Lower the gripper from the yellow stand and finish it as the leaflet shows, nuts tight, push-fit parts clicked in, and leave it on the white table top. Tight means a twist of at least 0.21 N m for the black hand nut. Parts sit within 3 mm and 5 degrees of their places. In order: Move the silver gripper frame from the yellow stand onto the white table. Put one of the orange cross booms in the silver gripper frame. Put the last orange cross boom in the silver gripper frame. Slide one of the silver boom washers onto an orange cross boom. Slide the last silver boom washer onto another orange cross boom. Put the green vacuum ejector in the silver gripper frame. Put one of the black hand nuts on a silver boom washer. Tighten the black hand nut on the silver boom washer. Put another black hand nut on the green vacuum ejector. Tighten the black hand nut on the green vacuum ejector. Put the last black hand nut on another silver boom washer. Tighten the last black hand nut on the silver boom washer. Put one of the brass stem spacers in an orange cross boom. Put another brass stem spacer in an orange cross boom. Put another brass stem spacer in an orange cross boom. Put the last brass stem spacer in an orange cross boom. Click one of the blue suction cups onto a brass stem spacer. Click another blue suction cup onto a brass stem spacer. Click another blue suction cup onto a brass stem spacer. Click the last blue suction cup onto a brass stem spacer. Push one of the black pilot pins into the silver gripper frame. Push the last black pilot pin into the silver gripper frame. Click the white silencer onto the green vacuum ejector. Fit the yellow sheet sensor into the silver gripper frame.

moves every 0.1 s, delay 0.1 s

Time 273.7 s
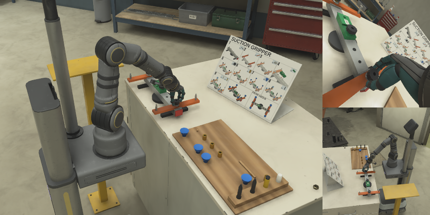C535 R521724586500600499559501581035t513515605i520563605m506563606e459630525

R501499501501479500500
R501499500500468500500
R501500500500454500500
R501499500501442500500
R501500500501437500500
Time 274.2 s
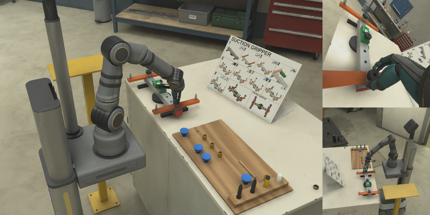C535 R521724586500600499508501600035t513515605i520563605m506563606e465632530

R500500499501435500500
R500500498500436500500t500502500i500498500m500498500
R500500498500446501500t500506500i500495500m500494500e528521526
R500501498500460501500
R500501499500476501500t500505500i500495500m500494500
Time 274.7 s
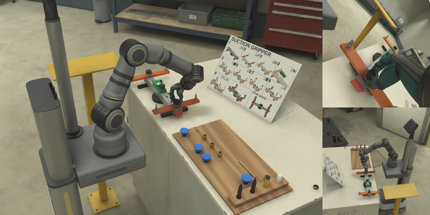C535 R521724586500600500430500572028t513519605i520559605m506559606e478640541

Rt500500499i500495500m500499500
Rt500505499i500498500m500497499
Rt500512497i500496498m500494497
Rt501516496i499494498m500493497
R501500499500501500500t500512498i500495499m500494498
R500499499500518500500
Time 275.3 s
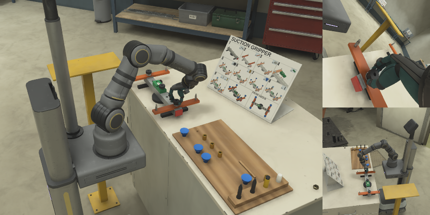C535 R521724586500600500424500565025t513520604i520558605m506557605e480641543

R500499500500539500500
R500500500500557500500
R501500500500564500500t502513497
R501500500500566500500t502514496i498494498m499493497
R501500499500565500500t503516495m499492497
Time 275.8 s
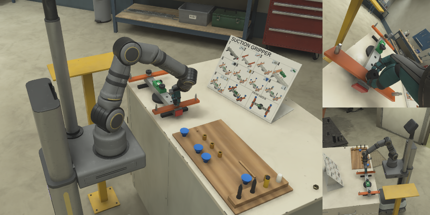C535 R521724586500600500489500599025t512520605i520557605m506557605e468633533

R501499499500556500500t503517495i499494498
R501499499500544500500
R501499499500535500500t502516496i499493498
R501500499500531500500
R501500499500529499500
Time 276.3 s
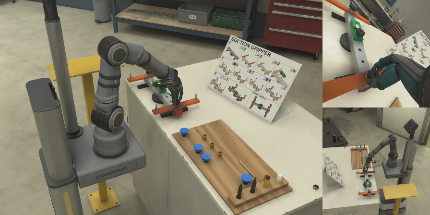C535 R521724586499600499554501584024t513521604i520558605m505557605e459630525

R501499500500525499500
R501499500501521500500
R501499500501519500500
R501499500501519500500
R501499500500520500500t502514497
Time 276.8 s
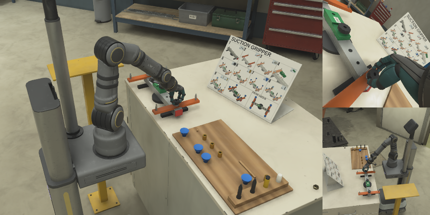C535 R521724586500600500578500562024t513521604i520558605m505557605e457630524

R502499500500520500500t503515496i499492498
R502500500500525500500
R502499500500538500500
R502499500500552499500
R502499500500562499500e501508537
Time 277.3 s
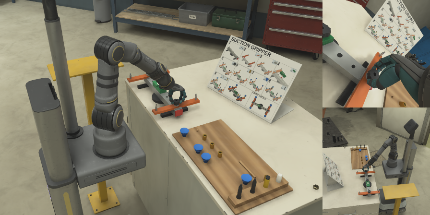C535 R521724586499600500598501521024t513520604i520557605m505557605e457630528

R502499499500566499500
R502499499500567499500
R501499499500567500500
R501499499500567500500
R501499499500567501500
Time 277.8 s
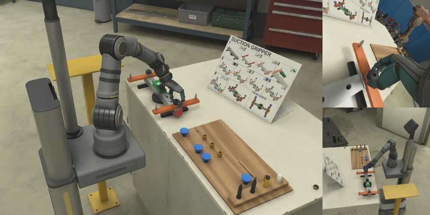C535 R521724586500600501571500430024t512519604i520556605m505556605e459637548

R501499499500567501500
R501499499500567501500
R501499499500567501500t504518496m500494498
R501499499500567501500t503512497i499496499m500496498
R501499499500567501500t501503500i500499500m500499500
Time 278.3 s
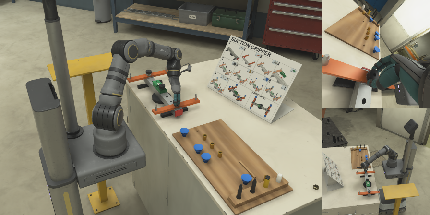C535 R521724586501600500480500402024t512520604i520557605m505557605e469650562

R501499499500554501500t500499500i500501500m500500499
R501499499501514501500t500498500i500501500m500501500
R500500500501473501500t501498500i500502500m500501500
R500500500501445501500t501498500i500503500m500502500
R500499500500435501500t500497500i500504500m500503500
